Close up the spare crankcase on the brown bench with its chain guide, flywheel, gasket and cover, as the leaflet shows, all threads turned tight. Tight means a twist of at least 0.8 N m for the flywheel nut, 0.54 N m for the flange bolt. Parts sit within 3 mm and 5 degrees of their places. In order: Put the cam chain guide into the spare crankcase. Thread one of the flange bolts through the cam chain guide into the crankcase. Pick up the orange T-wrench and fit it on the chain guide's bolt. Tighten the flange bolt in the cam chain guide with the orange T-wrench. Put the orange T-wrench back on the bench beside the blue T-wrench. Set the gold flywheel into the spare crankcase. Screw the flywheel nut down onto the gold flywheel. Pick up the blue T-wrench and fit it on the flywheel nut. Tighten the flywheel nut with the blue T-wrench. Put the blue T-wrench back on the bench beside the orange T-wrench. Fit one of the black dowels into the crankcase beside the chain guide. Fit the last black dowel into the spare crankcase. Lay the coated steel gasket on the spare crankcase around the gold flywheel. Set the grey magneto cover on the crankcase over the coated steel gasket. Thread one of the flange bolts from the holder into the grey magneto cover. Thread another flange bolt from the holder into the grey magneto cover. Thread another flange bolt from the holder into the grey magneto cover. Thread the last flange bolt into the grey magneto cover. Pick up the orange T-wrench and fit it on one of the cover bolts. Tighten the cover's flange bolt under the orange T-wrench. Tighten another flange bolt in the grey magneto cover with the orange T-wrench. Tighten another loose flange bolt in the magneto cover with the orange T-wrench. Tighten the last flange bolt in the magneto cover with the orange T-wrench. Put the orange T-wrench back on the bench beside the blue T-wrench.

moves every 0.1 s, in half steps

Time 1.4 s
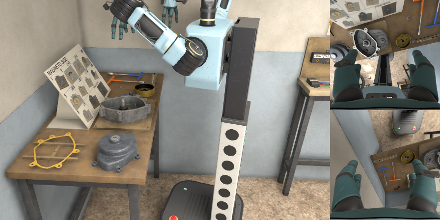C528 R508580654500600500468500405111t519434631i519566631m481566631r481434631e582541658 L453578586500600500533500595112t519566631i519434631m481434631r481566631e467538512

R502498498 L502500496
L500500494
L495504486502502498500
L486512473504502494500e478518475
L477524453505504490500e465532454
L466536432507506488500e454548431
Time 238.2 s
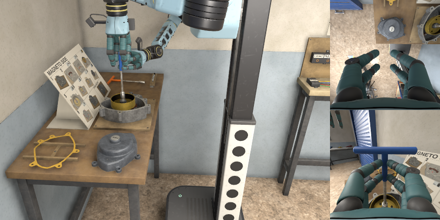C528 R453602551439498421421499561006t519489631i519511631m481510630r481488631e521564651 L465569464500600500507500600023t519519631i519480631m481480631r481520631e522522413

R500496502500488500500
R498496502498478500500
R498498502500476500500
R500498502500482500500
R502498500500502500500
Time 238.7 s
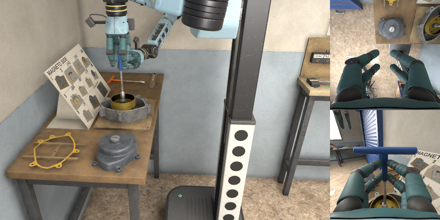C528 R453602551449498414414499551006t519489631i519511631m481510630r481488631e516560651 L465570464501600500507500600023t519519631i519480631m481480631r481520631e522522413

R506498499500520500500
R509498496500534500500
R510498498500538502500
R508498498500532500500
R504500501500522500500
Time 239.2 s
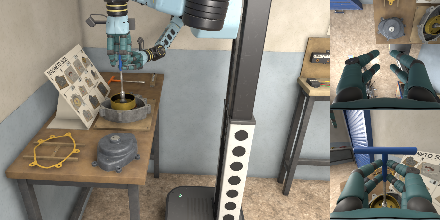C528 R453601550432498427427499568006t519489631i519511631m481510630r481488631e525568650 L466569464500600500507500600023t519519631i519480631m481480631r481520631e522522413

R502500502500504500500
R500498502500488500500
R501498504500480500500
R499498504500480500500
R501500504
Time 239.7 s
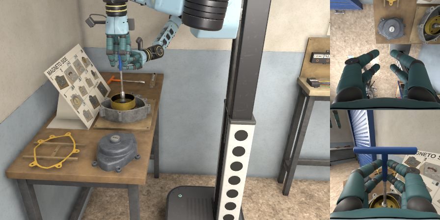C528 R453602551438498422422499562006t519489631i519511631m481510630r481488631e523566650 L465570464501600500507500600023t519519631i519480631m481480631r481520631e521522413

R502500502
hold
hold
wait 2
R502496502
R502490502
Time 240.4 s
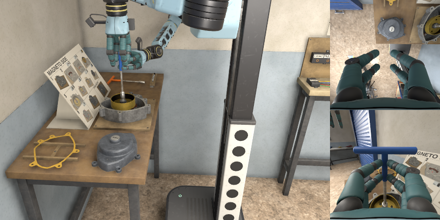C528 R453602550439498421421499561006t519489631i519511631m481510630r481488631e522565651 L465569464500600500507500600023t519519631i519480631m481480631r481520631e522522413

hold
hold
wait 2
R502498500
R502498498
R502500498
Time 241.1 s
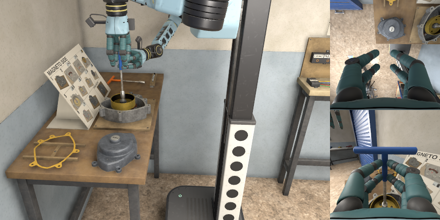C528 R453601550439498421421499561006t519489631i519511631m481510630r481488631e522565651 L465569464500600500507500600023t519519631i519480631m481480631r481520631e522522413

R502502500
R502504502
R502504502
R502504502
hold
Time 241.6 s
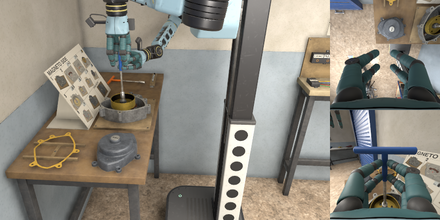C528 R453602550439498421421499561006t519489631i519511631m481510630r481488631e522565651 L465569464500600500507500600023t519519631i519480631m481480631r481520631e522522413

hold
R502496502
R502490502
hold
R502492500
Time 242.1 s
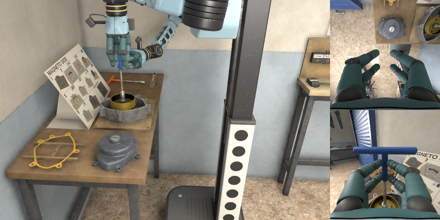C528 R453601550439498421421499561006t519489631i519511631m481510630r481488631e522565651 L465570464501600500507500600023t519519631i519480631m481480631r481520631e522522413

hold
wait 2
R502498502
R501500504
hold
R500502502
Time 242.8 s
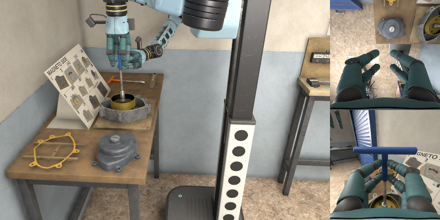C528 R453601550439498421421499561006t519489631i519511631m481510630r481488631e522565651 L465569464500600500507500600023t519519631i519480631m481480631r481520631e522522413

R502502502
R502504500
R502504502
hold
R502500502
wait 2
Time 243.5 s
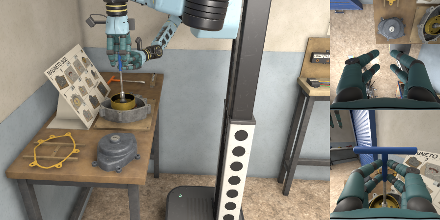C528 R453602550439498421421499561006t519489631i519511631m481510630r481488631e522565651 L465569464500600500507500600023t519519631i519480631m481480631r481520631e522522413

R502494502
R502490502
hold
hold
hold
hold
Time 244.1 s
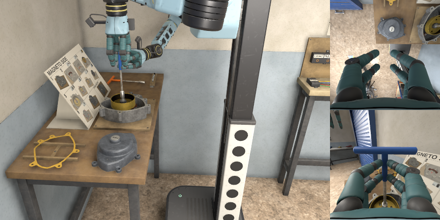C528 R453601551439498421421499561006t519489631i519511631m481510630r481488631e522565651 L465569464500600500507500600023t519519631i519480631m481480631r481520631e522522413

R503498497
hold
R502500498
R502502498
R502504500
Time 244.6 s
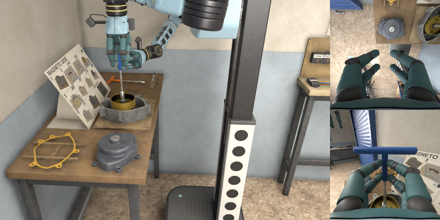C528 R453601550439498421421499561006t519489631i519511631m481510630r481488631e522565651 L465569464500600500507500600023t519519631i519480631m481480631r481520631e522522413

R502504500
R502504502
hold
hold
R502496502
R502490502
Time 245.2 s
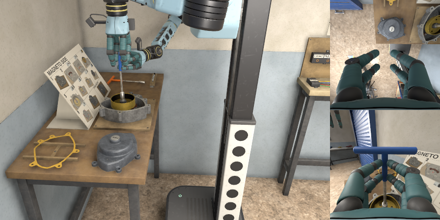C528 R453602550439498421421499561006t519489631i519511631m481510630r481488631e522565650 L465569464500600500507500600023t519519631i519480631m481480631r481520631e522522413

hold
hold
hold
hold
R505498503
R505498505
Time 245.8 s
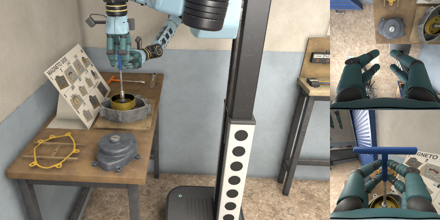C528 R453601550439498421421499561006t519489631i519511631m481510630r481488631e522565651 L465569464500600500507500600023t519519631i519480631m481480631r481520631e522522413

R505500505
R505502503
R504504501
R504504501
R502504502
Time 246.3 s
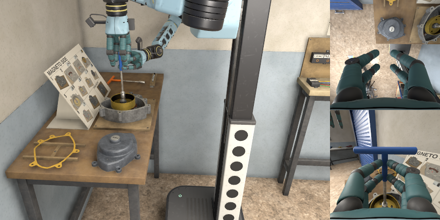C528 R453602551439498421421499561006t519489631i519511631m481510630r481488631e522565651 L465569464500600500507500600023t519519631i519480631m481480631r481520631e522522413

hold
hold
hold
R502488502
R502476500
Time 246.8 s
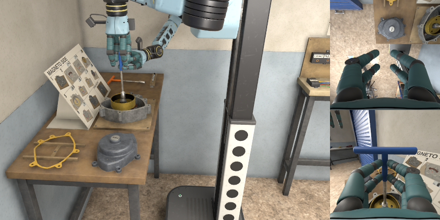C528 R453601551439498421421499561006t519489631i519511631m481510630r481488631e522565651 L465570464500600500507500600023t519519631i519480631m481480631r481520631e522522413

R502466502
R502466502t499515493m501476487r501525487
R498474511
R492482518
R487490525
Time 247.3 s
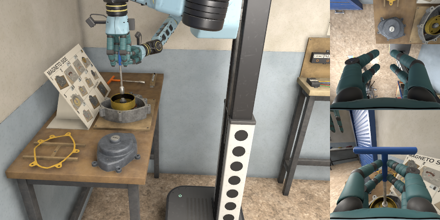C528 R453596552439498421421499561006t519489631i519511631m481510630r481488631e523562653 L465569464500600500507500600023t519519631i519480631m481480631r481520631e522522413

R486496528
R490498521
hold
hold
R502498502
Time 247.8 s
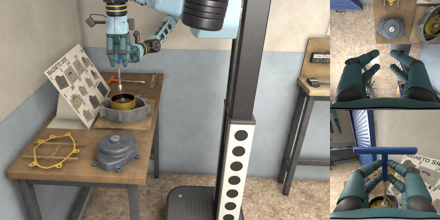C528 R450596556439498421421499561006t519489631i519511631m481510630r481488631e523560654 L465569464500600500507500600023t519519631i519480631m481480631r481520631e522522413

hold
hold
R509502486498498500500
R519508473498496500500
R520516469
R517522476498498500500
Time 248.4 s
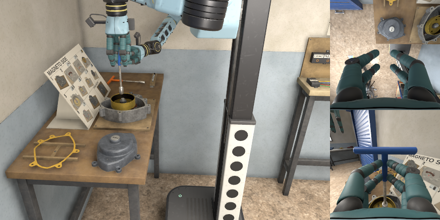C528 R452597552440497420420500560006t519489631i519511631m481510630r481488631e522562653 L465569464500600500507500600023t519519631i519480631m481480631r481520631e522522413

R510520488
R505516495
hold
hold
hold
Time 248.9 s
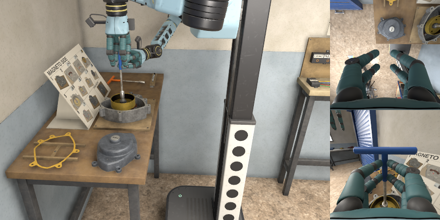C528 R453600551440497420420500560006t519489631i519511631m481510630r481488631e522564651 L465569464500600500507500600023t519519631i519480631m481480631r481520631e522522413

R504498501
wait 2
R502500502
R502502502
R504504501
R504504501
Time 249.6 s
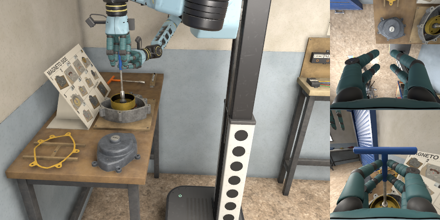C528 R453601551440497420420500560006t519489631i519511631m481510630r481488631e522564651 L465569464500600500507500600023t519519631i519480631m481480631r481520631e522522413

R504506501
R502506502
R502506502
hold
hold
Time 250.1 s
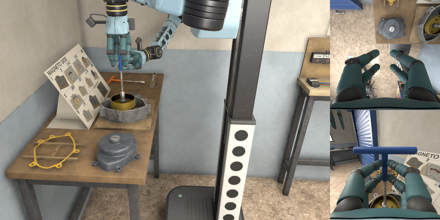C528 R453602551440497420420500560006t519489631i519511631m481510630r481488631e521565651 L466569464500600500507500600023t519519631i519480631m481480631r481520631e522522413

hold
R502500502
R502498502500498500500
R500496502500488500500
R498496502500478500500
R497498505500476500500
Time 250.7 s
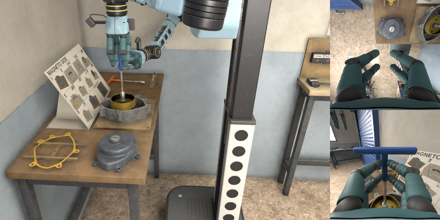C528 R453602551445497417417500555006t519489631i519511631m481510630r481488631e519563651 L465570464500600500507500600023t519519631i519480631m481480631r481520631e521522413

hold
R502498502500502500500
R507498496500518500500
R509498496500532500500
R509498496500538502500
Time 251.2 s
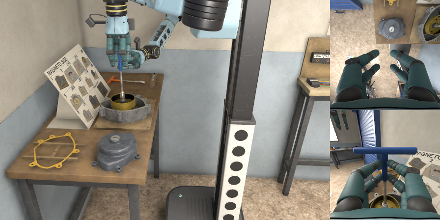C528 R453602551443497418418500557006t519489631i519511631m481510630r481488631e520564651 L465569464500600500507500600023t519519631i519480631m481480631r481520631e522522413

R508498498500534502500
R506498501500522500500
R502498502500504500500
R501498504500488500500
R499498504500480500500
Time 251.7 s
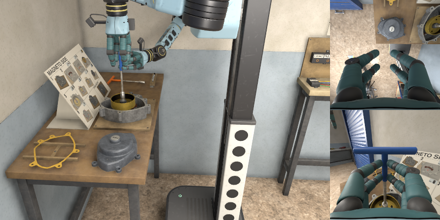C528 R454602550434497425425500567006t519489631i519511631m481510630r481488631e526568650 L465569464500600500507500600023t519519631i519480631m481480631r481520631e521522413

R499500504500480500500
R500502502
R502504502
R504502501500498500500
hold
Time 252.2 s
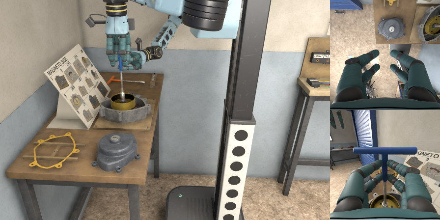C528 R453602551440497420420500560006t519489631i519511631m481510630r481488631e522565651 L465569464500600500507500600023t519519631i519480631m481480631r481520631e522522413

hold
hold
R502496500
R502492500
R502490500
R502490502
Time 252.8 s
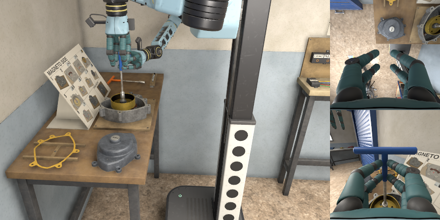C528 R453601551441497420420500559006t519489631i519511631m481510630r481488631e522565651 L465569464500600500507500600023t519519631i519480631m481480631r481520631e522522413

R502492502
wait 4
R502498500
R502500500
R502502500t500516493i499475486m499476486r499525486
R504504499
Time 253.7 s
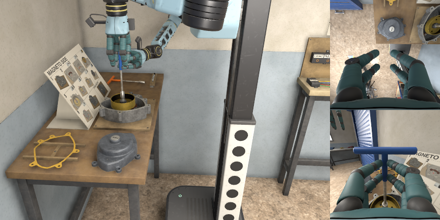C528 R453601551441497420420500560006t519489631i519511631m481510630r481488631e522565651 L465569464500600500507500600023t519519631i519480631m481480631r481520631e522522413

R504506499
hold
R502502502
hold
hold
R502496502
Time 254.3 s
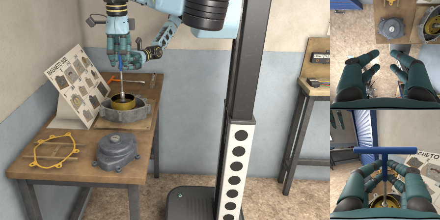C528 R453602550441497420420500560006t519489631i519511631m481510630r481488631e522565650 L465569464500600500507500600023t519519631i519480631m481480631r481520631e522522413

R502490502
hold
hold
hold
hold
R502498502
